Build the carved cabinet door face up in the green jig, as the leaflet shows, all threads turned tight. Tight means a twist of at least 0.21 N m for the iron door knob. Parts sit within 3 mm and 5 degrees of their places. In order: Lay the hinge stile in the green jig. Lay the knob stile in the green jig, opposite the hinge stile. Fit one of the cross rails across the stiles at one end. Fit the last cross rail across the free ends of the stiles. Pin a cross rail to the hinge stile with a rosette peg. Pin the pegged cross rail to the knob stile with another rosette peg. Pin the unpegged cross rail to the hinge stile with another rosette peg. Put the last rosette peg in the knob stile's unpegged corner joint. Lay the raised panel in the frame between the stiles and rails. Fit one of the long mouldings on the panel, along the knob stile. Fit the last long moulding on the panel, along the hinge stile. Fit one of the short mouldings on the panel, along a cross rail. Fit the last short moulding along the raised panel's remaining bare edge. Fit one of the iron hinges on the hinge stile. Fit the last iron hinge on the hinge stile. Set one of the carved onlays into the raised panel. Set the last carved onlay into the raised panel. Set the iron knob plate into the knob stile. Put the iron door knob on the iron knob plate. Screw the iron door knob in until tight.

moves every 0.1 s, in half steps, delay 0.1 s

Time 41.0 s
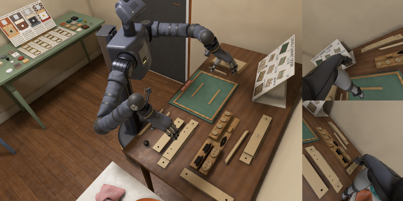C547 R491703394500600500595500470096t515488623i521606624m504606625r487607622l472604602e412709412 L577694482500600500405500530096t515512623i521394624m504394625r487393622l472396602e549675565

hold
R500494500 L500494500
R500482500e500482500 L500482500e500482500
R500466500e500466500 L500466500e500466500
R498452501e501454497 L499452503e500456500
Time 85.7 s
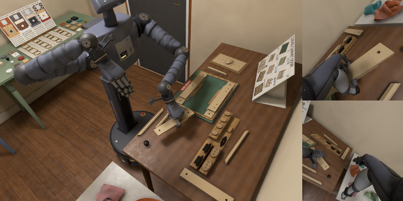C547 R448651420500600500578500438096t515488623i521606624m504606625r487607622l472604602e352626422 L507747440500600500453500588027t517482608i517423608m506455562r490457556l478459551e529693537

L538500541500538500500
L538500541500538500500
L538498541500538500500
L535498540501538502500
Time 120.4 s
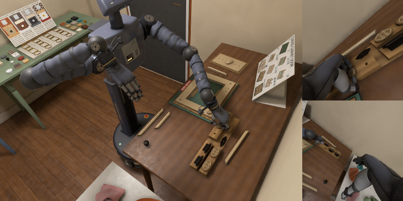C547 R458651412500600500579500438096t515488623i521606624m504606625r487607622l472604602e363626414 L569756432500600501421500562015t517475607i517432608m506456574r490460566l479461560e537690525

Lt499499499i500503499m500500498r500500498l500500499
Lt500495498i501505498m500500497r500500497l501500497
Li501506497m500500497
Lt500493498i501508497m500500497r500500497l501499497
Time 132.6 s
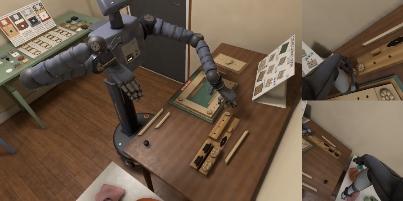C547 R458651412500600500579500439096t515488623i521606624m504606625r487607622l472604602e363626414 L586745466500600500409500541014t517473606i517433608m506455563r490458556l478458551e552684558

L539500605500470500500
L539500605501470502500
L541500604501470502500
L541500604502470499500
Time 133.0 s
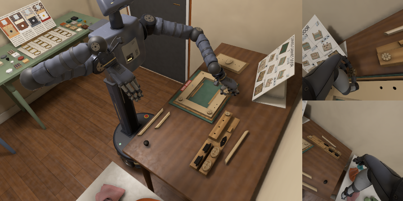C547 R458651412500600500579500438096t515488623i521606624m504606625r487607622l472604602e363626414 L595746488500600500402500520014t517473606i517433608m506455563r490458556l478458551e552683573

L541498604502470499500e496484562
L538502603500470500500e495482558
L535508596500472500500
L530516583500476500500
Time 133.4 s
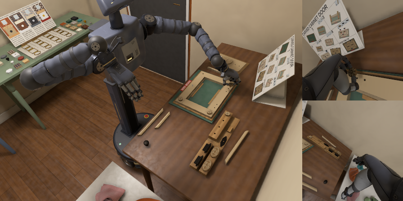C547 R458650412500600500579500438096t515488623i521606624m504606625r487607622l472604602e363626414 L603746510501600500400501498014t517473606i517433608m506455563r490458556l478458551e551680586

L521522554500484500500
L510524526502492499500
L503516507
hold
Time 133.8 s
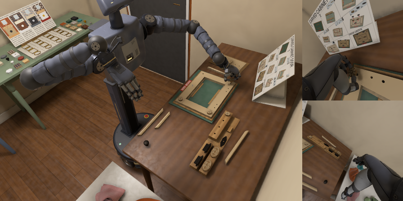C547 R458651412500600500579500438096t515488623i521606624m504606625r487607622l472604602e363626414 L607750520501600500401501488014t517473606i517433608m506455563r490458556l478458551e550681589

hold
hold
hold
L500502500498498501500
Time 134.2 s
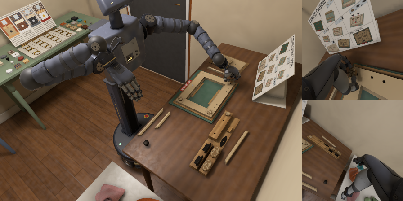C547 R458651412500600500579500438096t515488623i521606624m504606625r487607622l472604602e363626414 L607750520501600501401501488014t517473606i517433608m506455563r490458556l478458551e550681589

L497506499i501508497r500499499
L497508499
L498506501
L500506500501500502500
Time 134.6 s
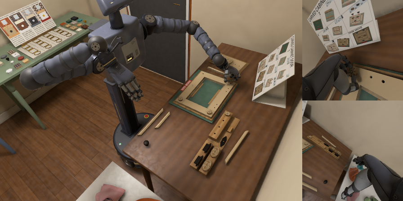C547 R458651412500600500579500438096t515488623i521606624m504606625r487607622l472604602e363626414 L607752520500600500401500487014t517473606i517433608m506455563r490457556l478458551e550682589

L500506500
L500508500
L501508502
L500508500
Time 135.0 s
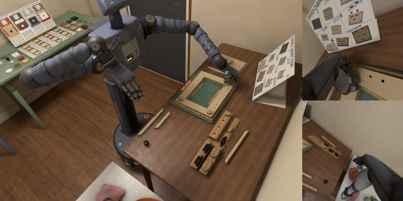C547 R458651412500600500579500438096t515488623i521606624m504606625r487607622l472604602e363626414 L607753520500600500401500487014t517473606i517433608m506455563r490457556l478458551e550683588

L500508500
L500510500
L500510500
L500510500
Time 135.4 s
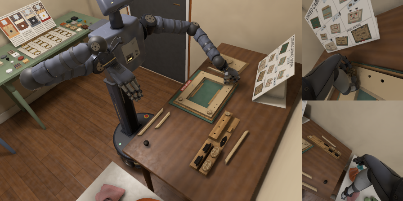C547 R458651412500600500579500438096t515488623i521606624m504606625r487607622l472604602e363626414 L607755520500600500401500487014t517473606i517433608m506455563r490457556l478458551e549683588

L500508500
hold
L500502500
hold
hold
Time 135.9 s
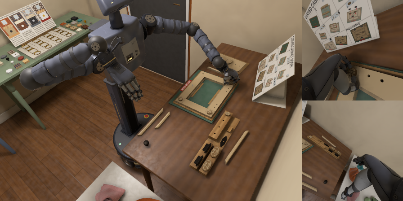C547 R458651412500600500579500438096t515488623i521606624m504606625r487607622l472604602e363626414 L607756520500600500401500487014t517473606i517433608m506455563r490457556l478458551e549684587

Lt500497499i501504498
Lt500501500i500501500
L500500500t500502500i500499500
Lt500503500i500497500
Lt500503500i500497500
hold
Li499498500
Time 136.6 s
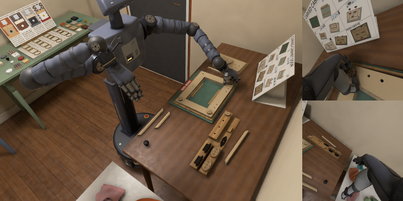C547 R458651412500600500579500438096t515488623i521606624m504606625r487607622l472604602e363626414 L607756520500600500401500487020t517478607i517430607m506455563r490457556l478458551e549684587

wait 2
L500498500
L500488500
L500472500m500500502r500501501l500501501
L493462481500508500500t499501500i500499500m500501506r500501502l500500503
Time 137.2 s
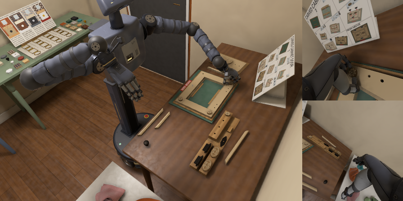C547 R458651412500600500579500438096t515488623i521606624m504606625r487607622l472604602e363626414 L607754520500600500401500487020t517478607i517429607m506455563r490458556l478458551e549683588

L483462451500518500500r500500505l501502505e510486483
L475472420500526500500m500500506r500501504l501501503e512492465
L470484402500532500500m500500506r500501507l501503504e511502451
L467494395500536500500e508508443
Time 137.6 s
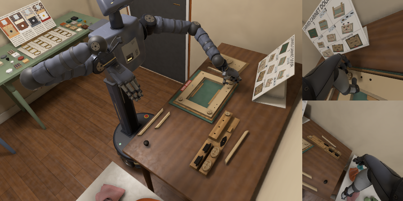C547 R458650412500600500579500438096t515488623i521606624m504606625r487607622l472604602e363626414 L602748505500600500400500505021t517479607i517428607m506456571r490459561l478461556e551682582

L467496395500536500500r500501504l501501503e506508439
L467496395500536500500m500500501r500500502e505506436
L468494397498534501500l500499501e502504435
L465494395498534501500l500499501e500504434
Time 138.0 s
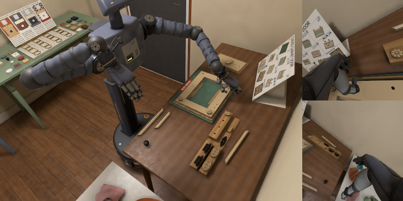C547 R458650412500600500579500438096t515488623i521606624m504606625r487607622l472604602e363626414 L595747483499600500405499530021t517479607i517428607m506456574r490460566l479462559e552683568

L465494395500536500500e496502431
L469494398499534498500e494500429
L472494406497532499500
L474496422498528501500
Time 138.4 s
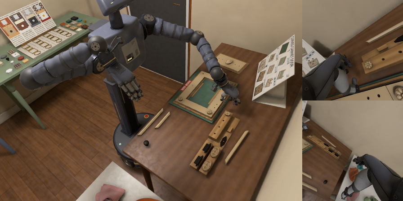C547 R458651412500600500579500438096t515488623i521606624m504606625r487607622l472604602e363626414 L588746461500600500415500553021t517479607i517428607m506456574r490459566l479461560e551683553

L482496443498520501500
L489498468500510500500
L496498489500504500500
L499498498
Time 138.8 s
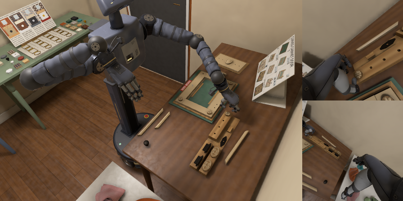C547 R458651412500600500579500438096t515488623i521606624m504606625r487607622l472604602e363626414 L585745453499600500421499561021t517479607i517428607m506456574r490459566l479461560e550683546

hold
hold
Le497510503
Le491528504
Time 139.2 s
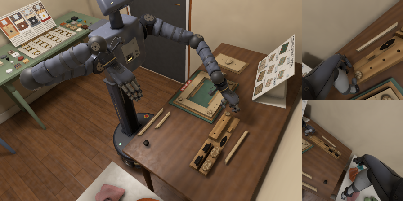C547 R458651412500600500579500438096t515488623i521606624m504606625r487607622l472604602e363626414 L586745453499600500421500561021t517479607i517428607m506456574r490459566l479461560e549684547

Le482544503
Le478548500
L501502502e475548497
Le474546493
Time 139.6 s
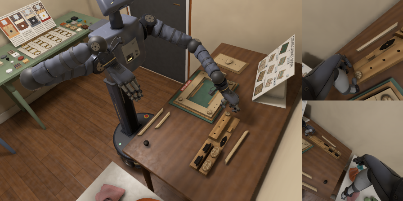C547 R458651412500600500579500438096t515488623i521606624m504606625r487607622l472604602e363626414 L586745453499600500421499561021t517479607i517428607m506456574r490459566l479461560e545693546

Le471544492
Le470544488
Le466542485
Le465540482
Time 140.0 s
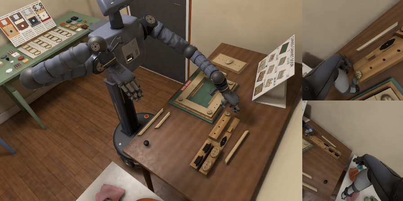C547 R458651412500600500579500438096t515488623i521606624m504606625r487607622l472604602e363626414 L586745453499600500421499561021t517479607i517428607m506456574r490459566l479461560e539703544

Le462538480
Le461536477
Le466526479
hold
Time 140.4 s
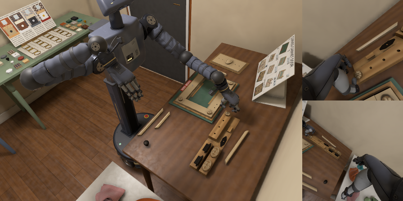C547 R458651412500600500579500438096t515488623i521606624m504606625r487607622l472604602e363626414 L586745453499600500421500561021t516479607i517428607m506456574r490459566l479461560e531710539

hold
hold
L500510500
L500522500
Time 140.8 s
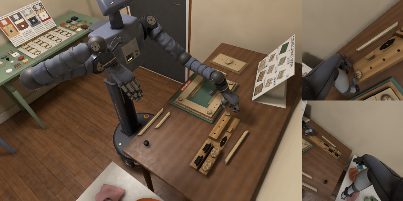C547 R458651412500600500579500438096t515488623i521606624m504606625r487607622l472604602e363626414 L586746453500600500421500561021t516479607i517428607m506456574r490459566l479461560e531710539

L498538501
L498546501
L498542501
L500530500499500498500
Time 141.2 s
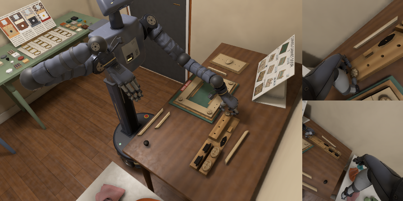C547 R458651412500600500579500438096t515488623i521606624m504606625r487607622l472604602e363626414 L585755453499600500421499561021t516479607i517428607m506456574r490459566l479461560e529712539

hold
L501506502
hold
Lt501495500i501505501
hold
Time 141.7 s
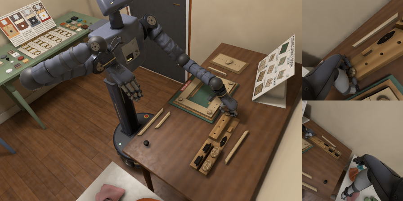C547 R458651412500600500579500438096t515488623i521606624m504606625r487607622l472604602e363626414 L586756453500600500421500562021t517479607i517428607m506456574r490459566l479461560e528713539

hold
Lt500498500i500505500
Lt500501499i500502499
Lt500498498i501504498m500500498r500500497l500500498
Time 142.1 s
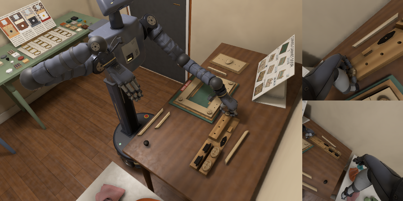C547 R458651412500600500579500438096t515488623i521606624m504606625r487607622l472604602e363626414 L586756453500600499421501561015t517475607i517433608m506456574r490459566l479461560e528713539

Lt500495498i501506497m500500497l501500497
Lm500500497r500500497
Lt500494498i500507498m500500497r500500497l501499497
Li501507498m500500497r500500497
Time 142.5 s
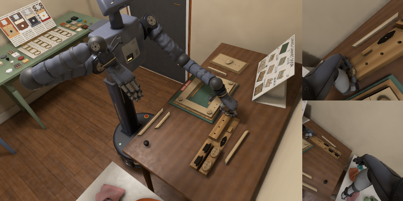C547 R458651412500600500579500438096t515488623i521606624m504606625r487607622l472604602e363626414 L586756453500600500421500561014t517474606i517433607m506456570r490460562l479461556e528713539

Lm500500497l500500498
Lm500500497r500500497l500500498
hold
L500494500i501508498m500500497r500499497l500499498
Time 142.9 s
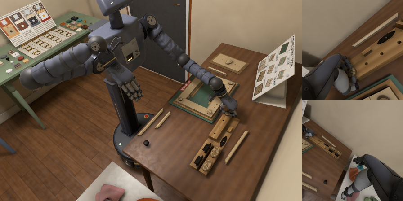C547 R458651412500600500579500438096t515488623i521606624m504606625r487607622l472604602e363626414 L586756453500600500421500561014t517473606i517433607m506456567r490460559l479460553e528713539

L500482500
L500474500t500495498m500500497r500499498l500499498
L500474500
L500472504
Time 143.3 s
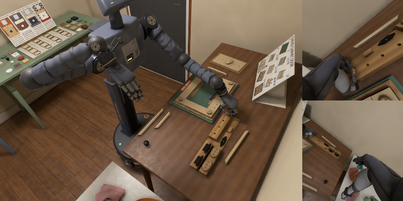C547 R458651412500600500579500438096t515488623i521606624m504606625r487607622l472604602e363626414 L586752453500600500421500561013t517473606i517433608m506456564r490459557l478459551e529712539

L498468512500502500500m500499499r499499499l500499499
L493466531500508500500
L487470561500514500500
L484478590500520500500
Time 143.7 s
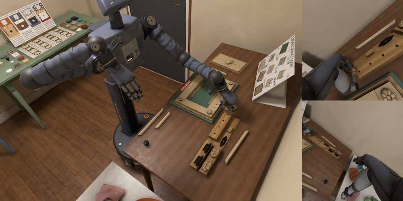C547 R458651412500600500579500438096t515488623i521606624m504606625r487607622l472604602e363626414 L584746460501600500424501565014t517473606i517433608m506455563r490458556l478458551e531713547

L481488604500524500500
L479496609501526502500
L479500609501526502500
L478500608501524502500
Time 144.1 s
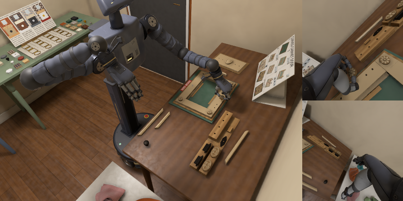C547 R458651412500600500579500439096t515488623i521606624m504606625r487607622l472604602e363626414 L580744482501600500437501578014t517473606i517433608m506455563r490458556l478458551e530717571

L478502608501524502500
L479502609501526502500
L479500611501526502500
L479500611500524500500
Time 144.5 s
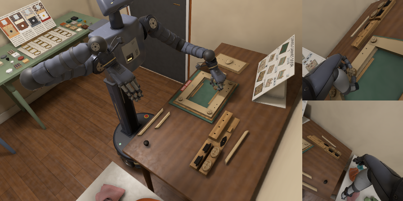C547 R458651412500600500579500439096t515488623i521606624m504606625r487607622l472604602e363626414 L575744505501600500452500588014t517473606i517433608m506455563r490458556l478458551e527713595

L479502609500524500500
L478502608501524502500
L479500605501524502500
L481500600501524502500
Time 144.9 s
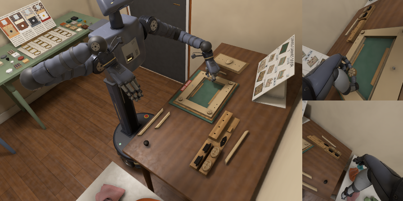C547 R458651412500600500579500439096t515488623i521606624m504606625r487607622l472604602e363626414 L571744528501600500469500595014t517473606i517433608m506455563r490458556l478458551e522701618

L482502595501522502500
L483508588500520500500
L483520582500518500500
L487528565501514502500
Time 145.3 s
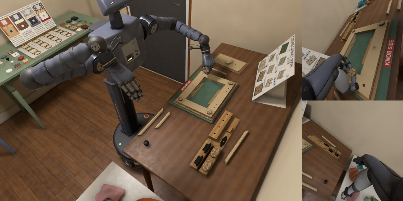C547 R458651412500600500579500439096t515488623i521606624m504606625r487607622l472604602e363626414 L567746547501600499483501599014t517473606i517433608m506455563r490458556l478458551e514690631

L493530537501508502500
L499524513
L500514504503502501500
hold
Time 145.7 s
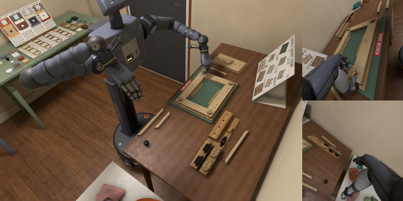C547 R458651412500600500579500438096t515488623i521606624m504606625r487607622l472604602e363626414 L566751552500600500487500599014t517473606i517433608m506455563r490458556l478458551e511691632

hold
hold
hold
L499500498498500501500
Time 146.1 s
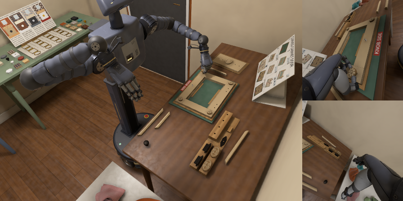C547 R458651412500600500579500438096t515488623i521606624m504606625r487607622l472604602e363626414 L566751552500600500488500599014t517473606i517433608m506455563r490458556l478458551e511691632

hold
L499504498
L499506498t500495498i502508496r500499500
L500506500
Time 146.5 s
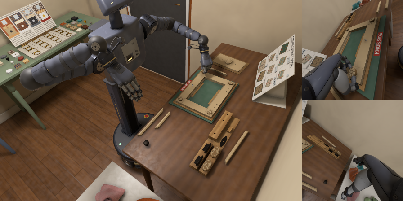C547 R458651412500600500579500438096t515488623i521606624m504606625r487607622l472604602e363626414 L566751552500600499488501599014t517473606i517433608m506455563r490458556l478458551e511692632

L500508500
L500508500
L500510500
L500510500
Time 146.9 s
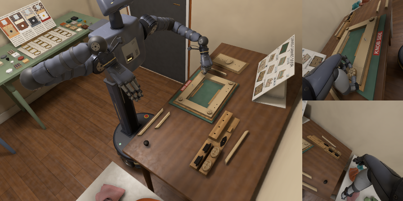C547 R458651412500600500579500438096t515488623i521606624m504606625r487607622l472604602e363626414 L566753552500600499488501599014t517473606i518433608m506455563r490457556l478458550e511692631

L500510500
L500508500
L500508500
L500510500
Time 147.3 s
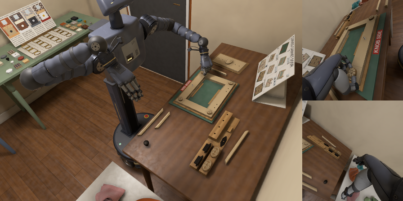C547 R458651412500600500579500438096t515488623i521606624m504606625r487607622l472604602e363626414 L566755552500600499488501599014t517474606i518433608m506455563r490457556l478458550e511693631

L500508500
hold
hold
hold
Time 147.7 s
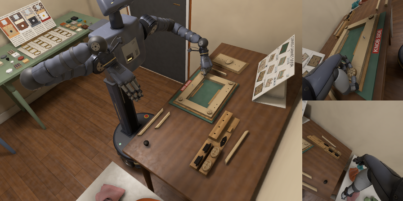C547 R458651412500600500579500438096t515488623i521606624m504606625r487607622l472604602e363626414 L566756552500600499488501599014t517474606i518433608m506455563r490457556l478458550e511694631

Lt500497499i500504498
Lt500500499i500501500
Lt500502500i500499500
Lt499503500i500497500
